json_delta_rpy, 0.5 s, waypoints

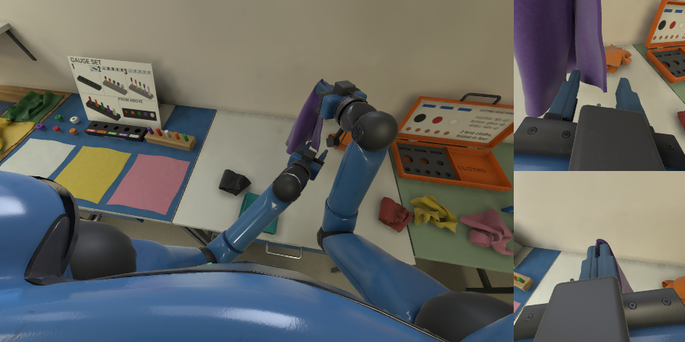R 592 -83 1217, 90 36 -25, 37 -93 0, 4. L 535 -116 1023, 87 -41 -28, -42 -91 0, 50. Base. Head 10 58. Camera 98 12 1544, 52 9 -85, 17 -98 0

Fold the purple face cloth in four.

{"right": {"position": {"x": -0.2, "y": 0.1, "z": 0.2}, "rotation": {"roll": 0.0, "pitch": -0.1, "yaw": 0.0}, "grip": 0.00}, "left": {"position": {"x": 2.1, "y": -0.9, "z": -0.9}, "grip": 0.45}, "base": {"forward": 0.2, "left": 0.1, "turn_left": 0.0}, "head": {"pan": 0.1, "tilt": 0.0}}
